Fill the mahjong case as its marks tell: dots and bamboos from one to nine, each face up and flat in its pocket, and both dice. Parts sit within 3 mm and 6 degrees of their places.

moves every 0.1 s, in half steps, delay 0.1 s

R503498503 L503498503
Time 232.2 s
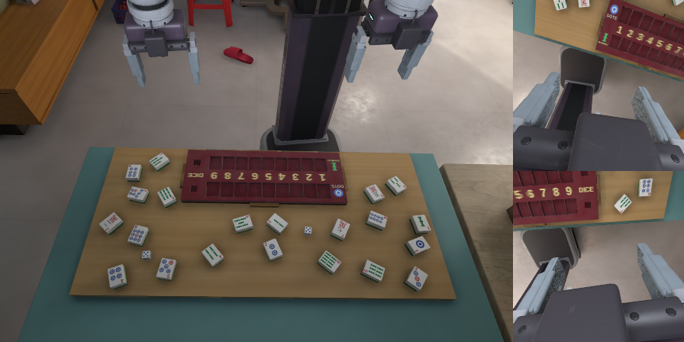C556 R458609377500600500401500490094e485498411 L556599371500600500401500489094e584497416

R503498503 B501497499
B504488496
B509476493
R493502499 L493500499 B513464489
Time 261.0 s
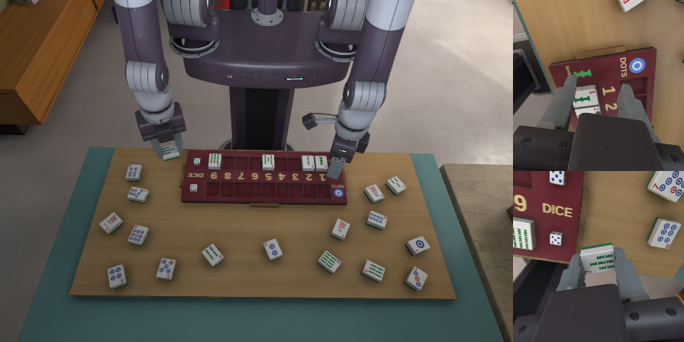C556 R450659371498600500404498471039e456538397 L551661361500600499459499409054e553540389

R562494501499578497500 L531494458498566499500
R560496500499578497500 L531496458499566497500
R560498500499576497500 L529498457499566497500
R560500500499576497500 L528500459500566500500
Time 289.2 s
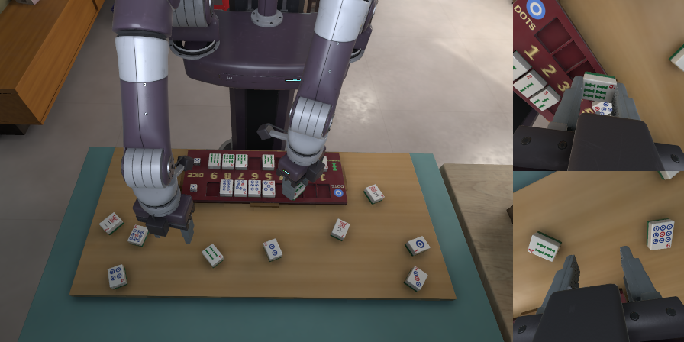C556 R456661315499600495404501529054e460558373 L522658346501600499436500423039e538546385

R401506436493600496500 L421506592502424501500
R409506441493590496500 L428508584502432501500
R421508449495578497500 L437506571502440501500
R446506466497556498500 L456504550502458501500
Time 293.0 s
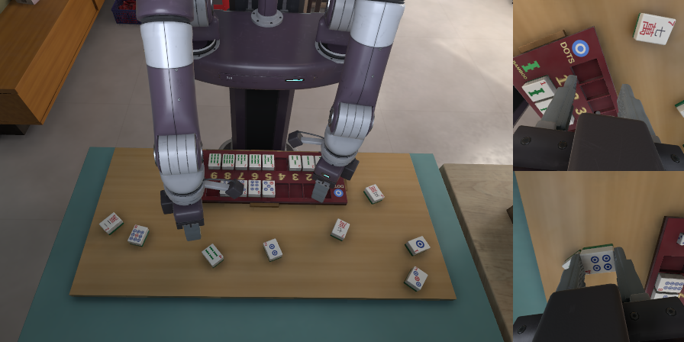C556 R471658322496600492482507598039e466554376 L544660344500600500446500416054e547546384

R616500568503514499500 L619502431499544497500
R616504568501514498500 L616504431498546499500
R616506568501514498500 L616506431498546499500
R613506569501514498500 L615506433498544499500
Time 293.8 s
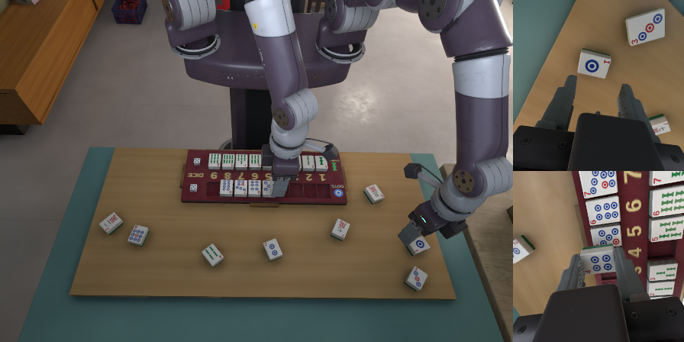C556 R515660348495600494500506600039e491551389 L590663317499600500408499461054e574561370

R514502512 L513500492
hold
hold
hold
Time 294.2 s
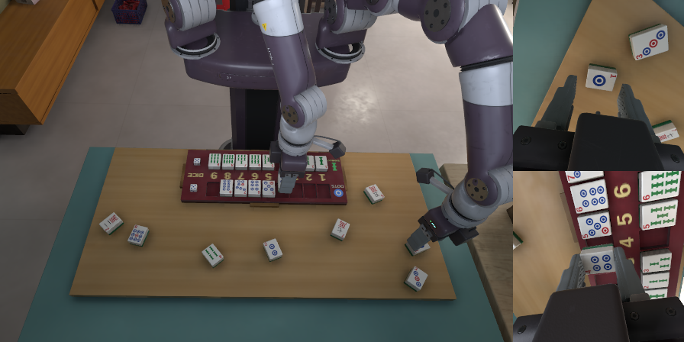C556 R518661349496600495501505600039e494551390 L593663315500600500406500465054e576565368

hold
hold
R497498501 L494496501
R496498499
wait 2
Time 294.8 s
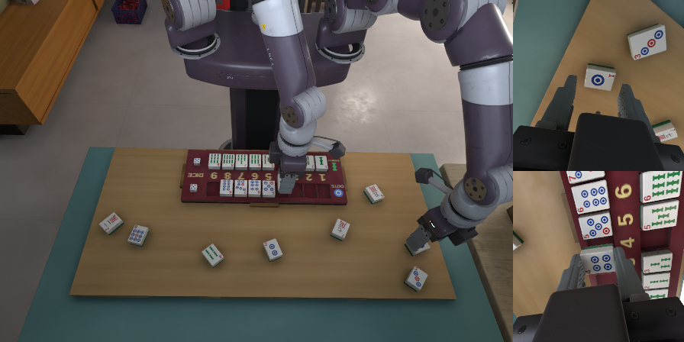C556 R517661349496600495501505600039e494551390 L592663315500600500406500465054e576565369

hold
R499508504499500502500 L497508501
R498520506 L497518501500502500500
R499528504497500501500 L497524501
R499528502497500501500 L498526499
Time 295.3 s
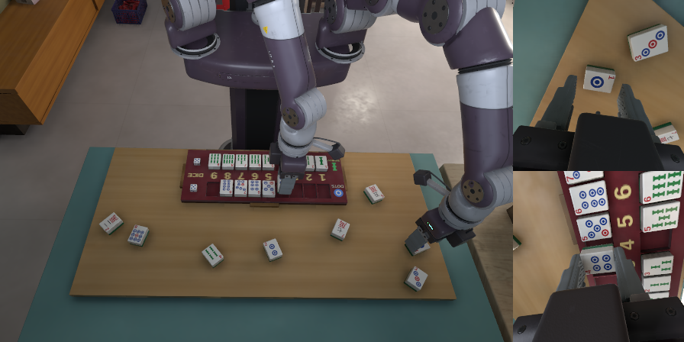C556 R517663350495600495501505600039e495553390 L592665315500600500406500466054e576566368

R498524503 L497522501
R499518502500502500512 L499514502498500499460
L498506503498500499460
L498502503500500500460
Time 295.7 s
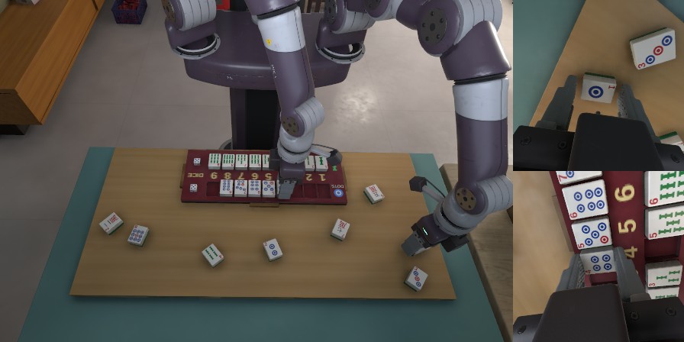C556 R518668350494600494502506600051e496556388 L592670315500600500406500466043e576569366

L498500503500500500490
L498498503500500500490
R497484501 L498482503500500500490
R496468499498498499500 L495464504500498500500
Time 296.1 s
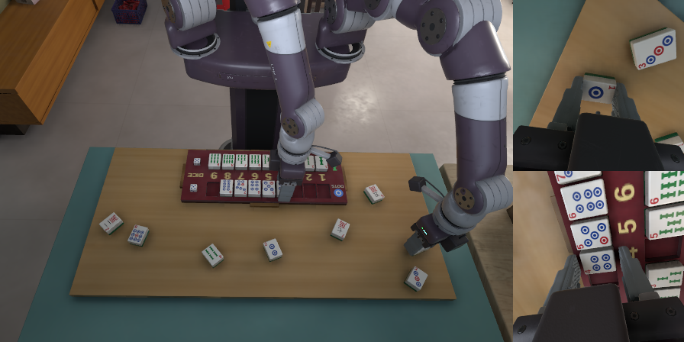C556 R518669350494600494502506600051e496556388 L592670315500600500406500466039e576569366

R483466489500492500500 L481448514500488500500
R467472470503484499500 L461444529500472500500
R442480446504472501500 L430458549500452500500
R423484424506462499500 L406474567502436501500
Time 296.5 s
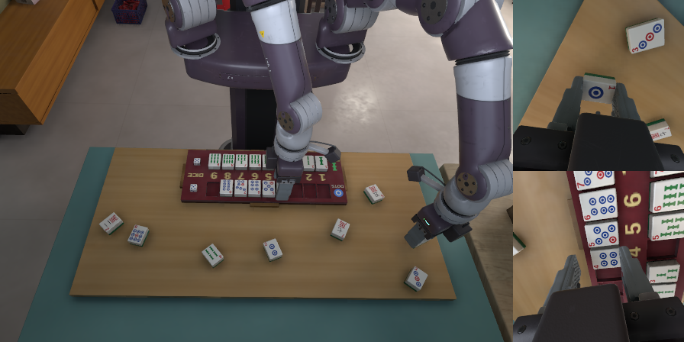C556 R514663347495600494496506600051e493553388 L588661318500600499410500457039e573561370

R412490416506456499500 L394488575502426501500
R411494413506454499500 L392494577501424503500
R411500413503454499500 L393498580501424503500
R413504417503456499500 L396502579501426503500
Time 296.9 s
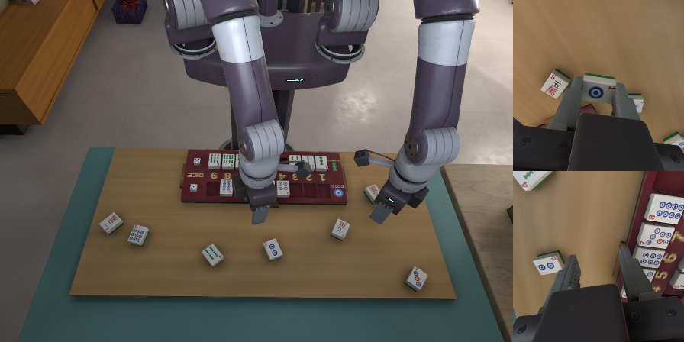C556 R498661329498600498466501594051e482556379 L568658332501600499442500419039e562549379

R421508425503460499500 L403508572503432502500
R431510434503466499500 L418510560503442502500
R452510453500476500500 L443508541501460503500
R474506475498486499500 L468506526501476503500e482496502
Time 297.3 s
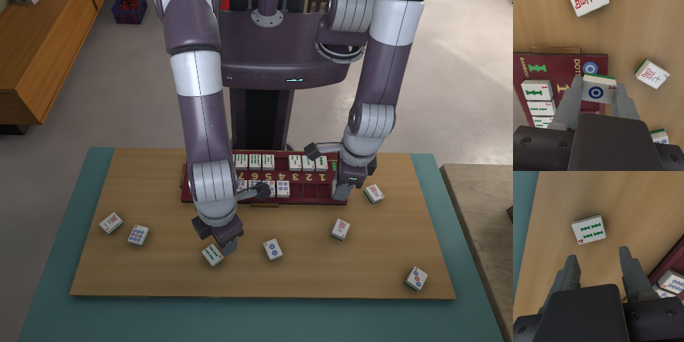C556 R481662313500600501440499580051e473565369 L548660346501600500487500401039e551545385

R490502491e494508494 L485502514e492496494
L496500507500496500500
hold
hold
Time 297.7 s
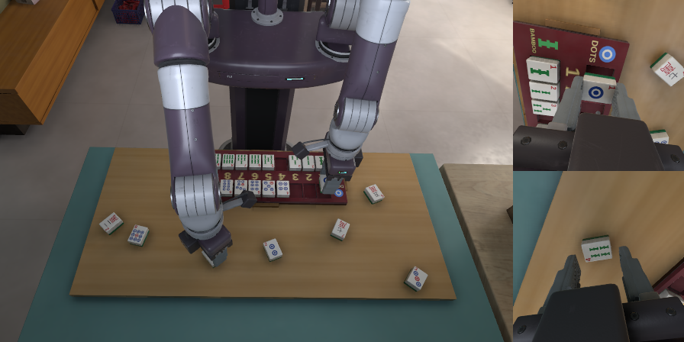C556 R477663310500600500435500576051e470567367 L543661350500600500498500400039e549544385

hold
hold
R502498501
R503498502 L502498501
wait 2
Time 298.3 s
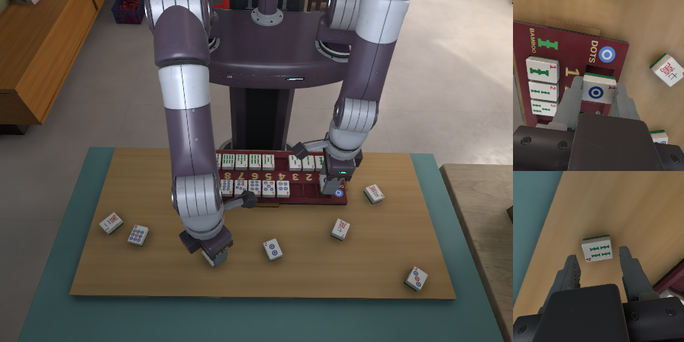C556 R478663309500600500436500577051e471567367 L544661350500600500498500400039e549544385

hold
R500506500 L499508502502500501500
R498516499500502500500 L499518502
R498526499 L499526502
R500528500 L500526500
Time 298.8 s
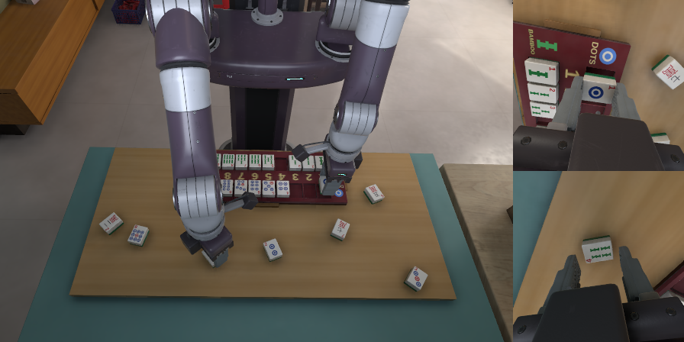C556 R478665309500600500436500577051e471568366 L544663350500600501498501400039e549546384

R501522503 L499522502
R501516503500500500460 L501514503500500500512
R499508502499500502460 L501506503
R499500502499500502460
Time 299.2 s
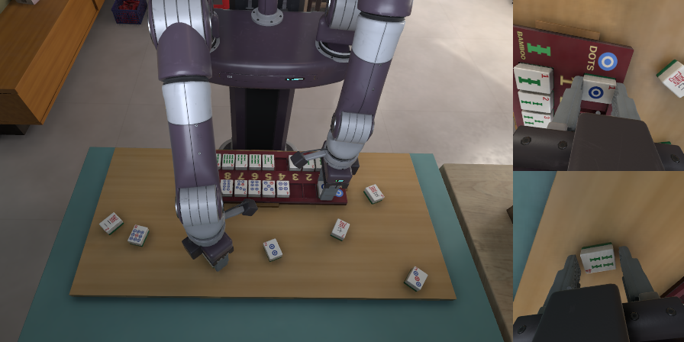C556 R478670309500600501436500577051e471572365 L544668349500600501498501400050e548549381

R499498502500500500490
R499496502500500500490 L499496502
R500480500500500500490 L499484502
R504462505 L503470499
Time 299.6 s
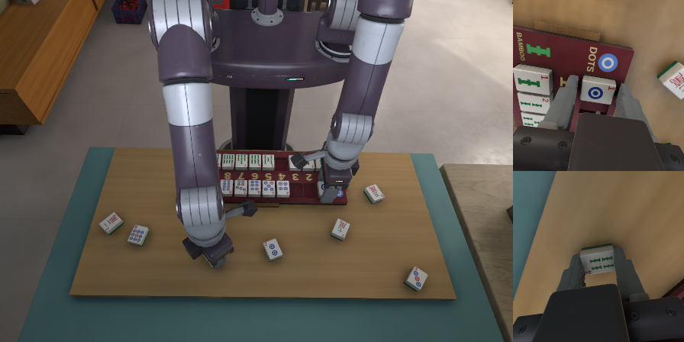C556 R478671309500600500436499577039e471572365 L544668349500600501498501400051e548549381

R513448521500506500500 L513468487499506502503
R525446541500514500500 L526476469499512502500
R547460570500522500500 L546484442498522499500
R563478596501530498500 L565486418495530497500
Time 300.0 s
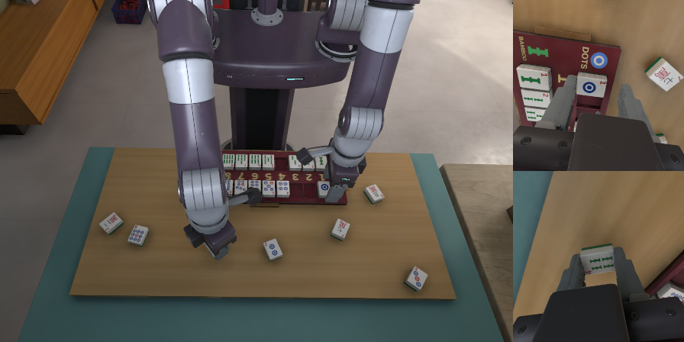C556 R480661313500600499440500580039e472564369 L546663346499600501494500400054e551546382

R571488606503536499500 L575490411494534498500
R571492609503536499500 L576492409494536498500
R570496610503536499500 L574496408493536496500
R570498610501536498500 L574500408493534496500
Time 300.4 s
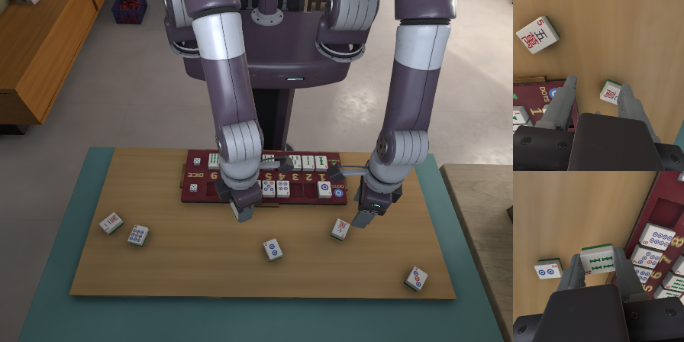C556 R494658333499600499461500592039e480552381 L561660328499600498471498404054e559552376

R570502610501536498500 L574504408493534496500
R570506608503536499500 L573506409493534496500
R564510599503532499500 L566508417493532496500
R555510586501528498500 L556510427493526496500
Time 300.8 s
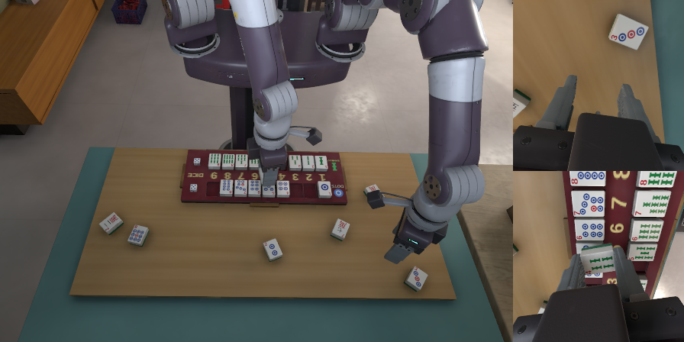C556 R509659356499600499486501599039e488546393 L576661309501600495448496415054e567563367

R538508562502520497500 L538508451495518497500
R519504537502512497500 L521504473497510498500
R506502516 L506500487
R501500506500502500500
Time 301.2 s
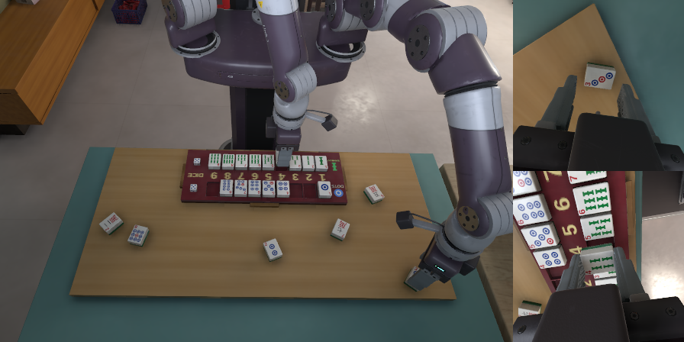C556 R517661369500600500501500600039e493546399 L586663297501600493436495423054e572574362

L499500502498500499500
hold
hold
hold
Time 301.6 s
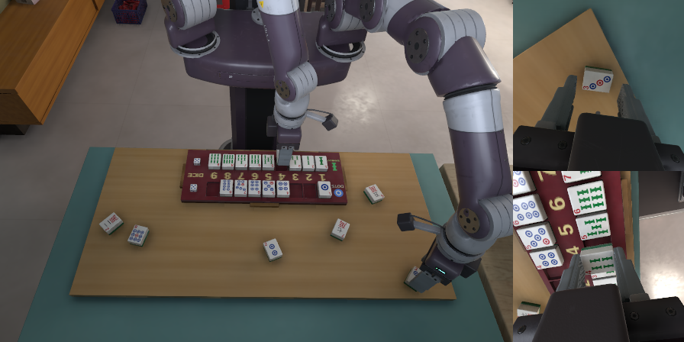C556 R518661369499600500502500600039e493546399 L586663297502600492436495424054e572575362

hold
L497496501
R496498502
L496496502
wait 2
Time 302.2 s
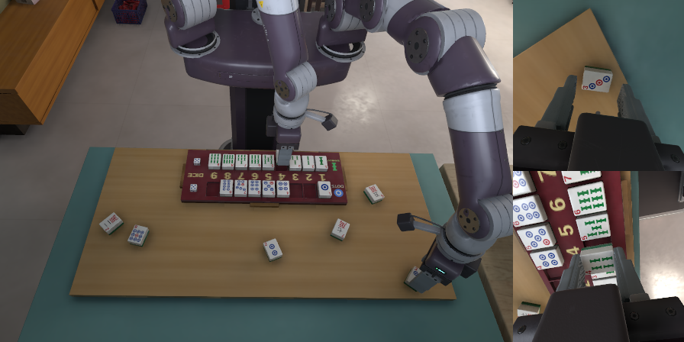C556 R518661369500600500502500600039e493546399 L586663297502600492436495424054e572574362

hold
R499508502 L499506502
R499520502 L499516502
R499528502 L499524502
R500528500500500500500 L499526502
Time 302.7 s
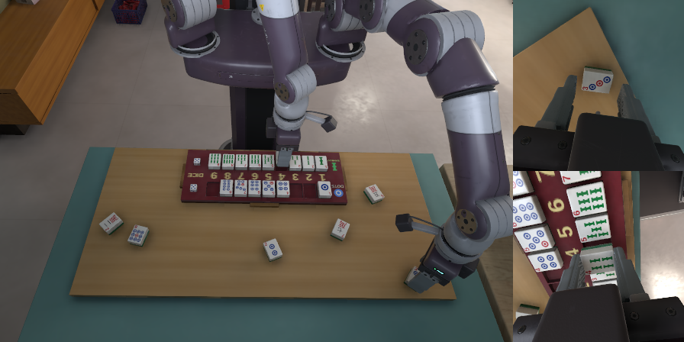C556 R518663369499600500502500600039e494547398 L586665297502600492436495424054e572576361

R499524502 L499520502
R499516502500500500512 L499514502500500500460
L499506502498500499460
L499500502498500499460
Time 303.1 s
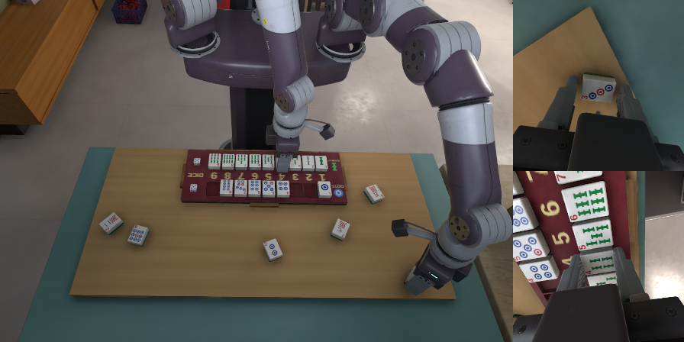C556 R518668369499600501502499600047e496551396 L586670297502600492436495424040e572579360

R499498502
R499496502 L499498502
R499484502 L499482502
R496470499 L495464504500504500500
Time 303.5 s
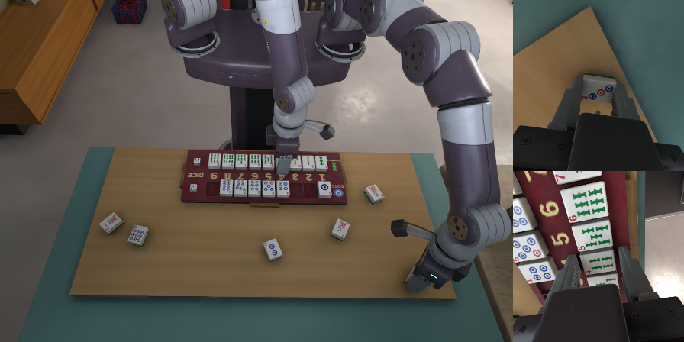C556 R518668369499600501502499600051e496551396 L586670297502600492436495424039e572579360

R481470492498502499503 L485448514500516500500
R460476480500504500500 L469448528503532499500
R429484462500506500500 L450462546504556498500
R406488446500506500500 L432480561505578496500
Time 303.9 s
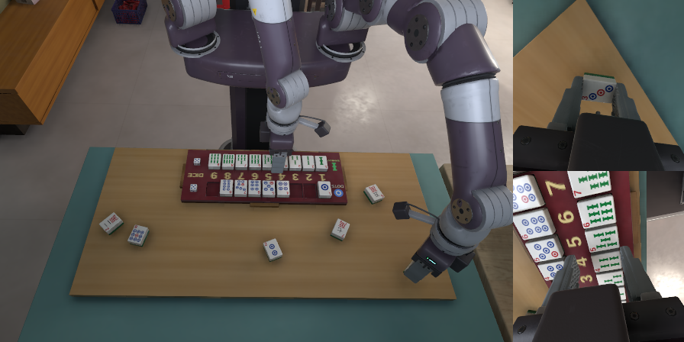C556 R512663366499600501503500600054e492547396 L582660300501600492424495436039e570570363

R393492440500508500500 L422488568505590496500
R392492439499508502500 L422490573507592497500
R392494439499508502500 L424492574506592499500
R394496438499508502500 L423494571506592499500
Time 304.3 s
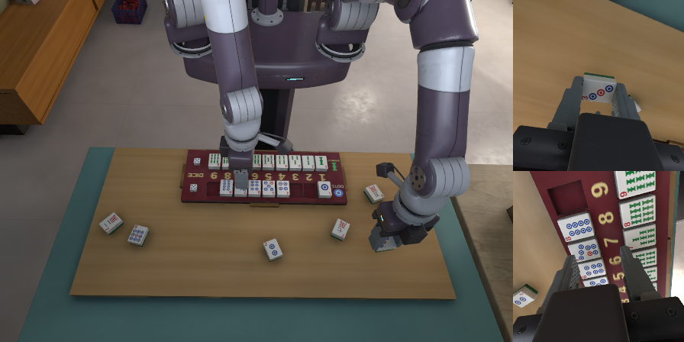C556 R493661355500600501508499600054e479546390 L568658312500600494401499486039e563558370

R393498437499508502500 L422498573504592501500
R392500439499508502500 L423500571504592501500
R392502439498508503500 L423500571503592502500
R393504440498508503500 L423502571503592502500
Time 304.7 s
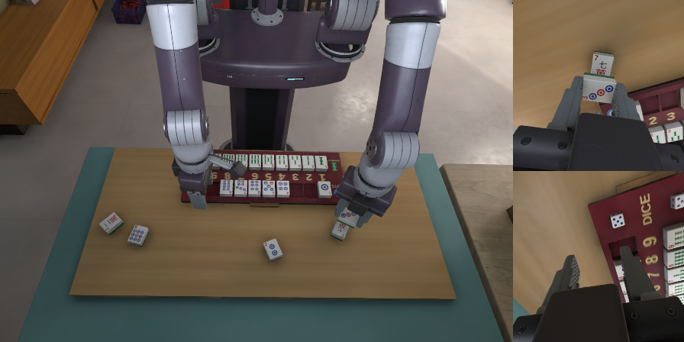C556 R469661340501600501515499599054e467549383 L550658328497600498418499557039e555551376

R394504438498508503500 L423504571502592504500
R396506439499508502500 L426506571501590506500
R403508444499508502500 L431508567501582506500
R416508453499508502500 L440506556501570506500
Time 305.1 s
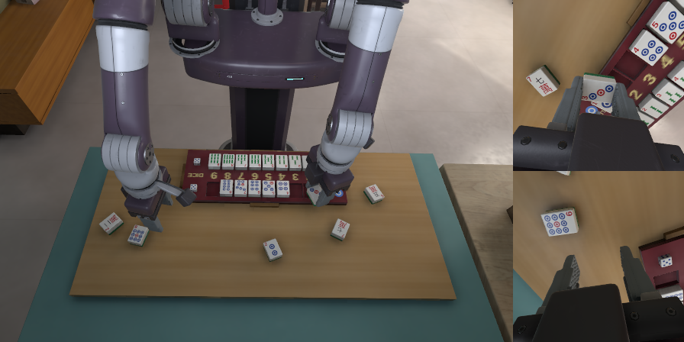C556 R447662327501600501520499598054e455555376 L534659343495600501470497595039e546547382

R444506469 L460504538501550503500
R469504481 L479504524501530503500
R488500492 L491502513
hold
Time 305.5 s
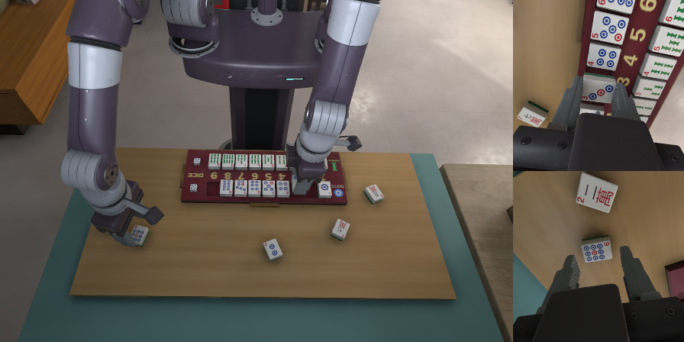C556 R436664321501600501523499597054e448561372 L526661350494600503501497600039e541546385

L502498501500502500500
L502498501
hold
hold
hold
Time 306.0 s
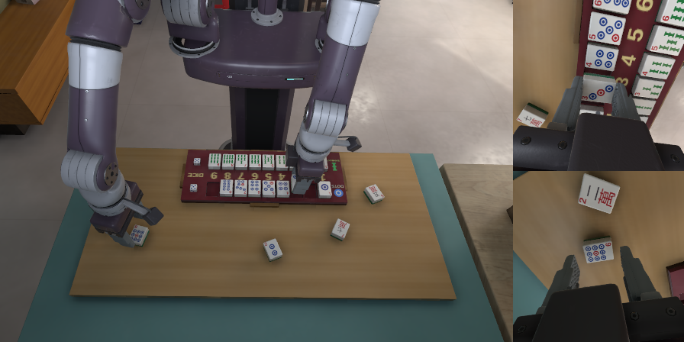C556 R436664321500600501523499597054e448561372 L526661350494600504502497600039e541546385

R503498502 L503500502
hold
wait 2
L502506501502498501500
L502516501
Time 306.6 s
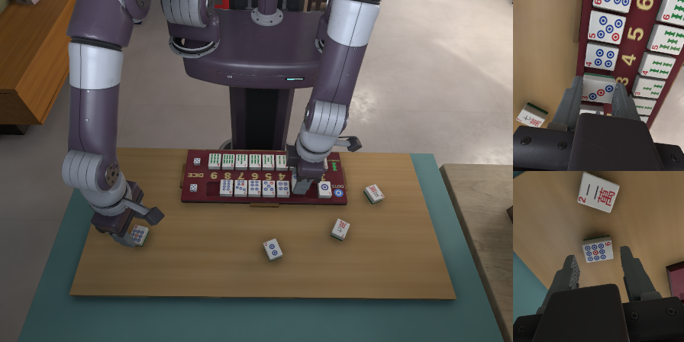C556 R436664321500600501523499597054e448561372 L527661350494600504502496600039e541546385

L502522501502498501500
L501524503
L501520503
L501516503500500500512
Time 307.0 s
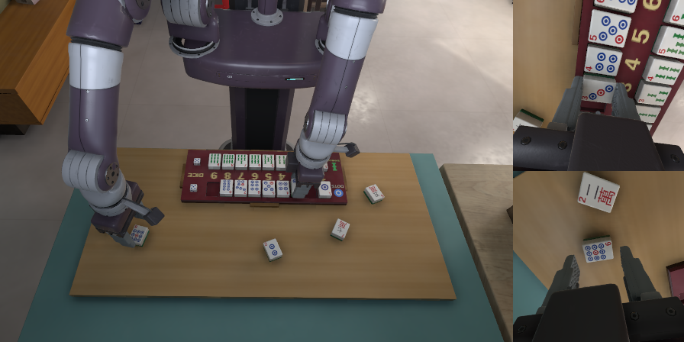C556 R436664321500600501523499597054e448561372 L527666350493600505501495600039e541549382

hold
hold
hold
L502496501
L502484501
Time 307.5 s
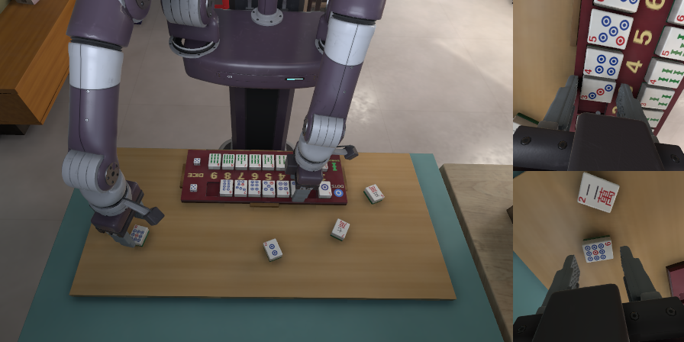C556 R436664321500600501523499597054e448561372 L527668350493600505501495600051e541551381

L499470497500500500503
L494470484498496499500
L485476466499488497500
L472482435499480497500
